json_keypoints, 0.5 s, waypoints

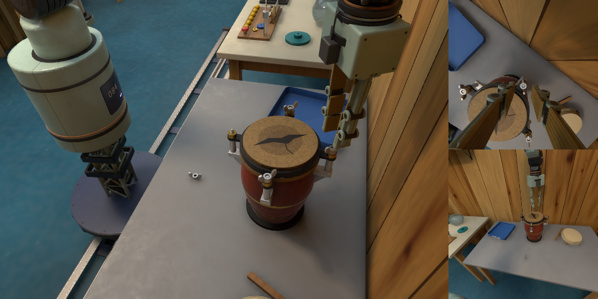R 816 -353 1003, 0 0 -100, 33 -94 0, 40. Base. Camera 678 -870 1470, -13 68 -72, 99 13 -7
{"arm": {"points": [815.7, -353.3, 1122.8, 805.7, -325.2, 1002.8, 825.5, -381.8, 1002.8]}, "base": [0.0, 0.0, 0.000]}

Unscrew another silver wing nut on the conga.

{"arm": {"points": [814.7, -353.9, 1092.8, 810.1, -345.0, 972.8, 820.8, -361.8, 972.8]}, "base": [0.0, 0.1, 0.000]}
